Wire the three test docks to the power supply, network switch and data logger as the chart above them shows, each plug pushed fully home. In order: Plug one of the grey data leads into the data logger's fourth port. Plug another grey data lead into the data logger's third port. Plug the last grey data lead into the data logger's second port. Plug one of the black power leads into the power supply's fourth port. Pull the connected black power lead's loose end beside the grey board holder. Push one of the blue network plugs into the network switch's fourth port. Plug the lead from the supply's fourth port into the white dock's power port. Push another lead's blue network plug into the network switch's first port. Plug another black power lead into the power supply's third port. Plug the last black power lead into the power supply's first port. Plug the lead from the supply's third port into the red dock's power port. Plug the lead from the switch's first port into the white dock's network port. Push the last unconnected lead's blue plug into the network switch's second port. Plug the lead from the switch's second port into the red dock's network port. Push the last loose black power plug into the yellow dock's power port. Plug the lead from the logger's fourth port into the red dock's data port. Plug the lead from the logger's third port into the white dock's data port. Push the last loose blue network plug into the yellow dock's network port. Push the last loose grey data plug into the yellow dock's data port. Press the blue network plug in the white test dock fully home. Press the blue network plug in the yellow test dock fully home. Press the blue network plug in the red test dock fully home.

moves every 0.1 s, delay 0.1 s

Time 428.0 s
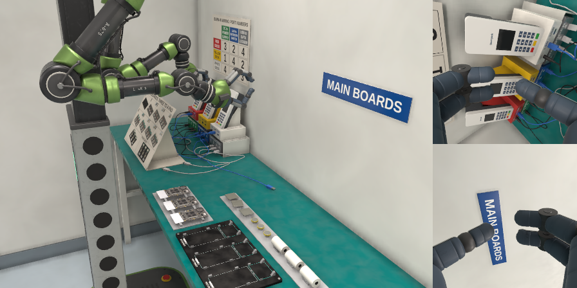C522 R528577559592481535482402493021t500480629i512518631m488519631e394563507 L482610682560569541442573462021t500519629i512482630m488482631e393587619

hold
hold
hold
B500502500
B500507502
B499516504
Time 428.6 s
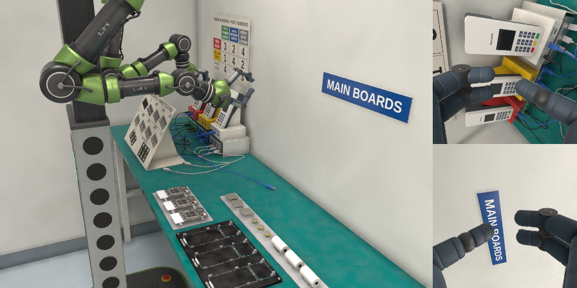C522 R528577559592481535482402493021t500480629i512518631m488519631e394563507 L483610682560569541442573462021t500519629i512482630m488482631e393587619

B498526506
B497535507
B497543509
B497550510
B496556512
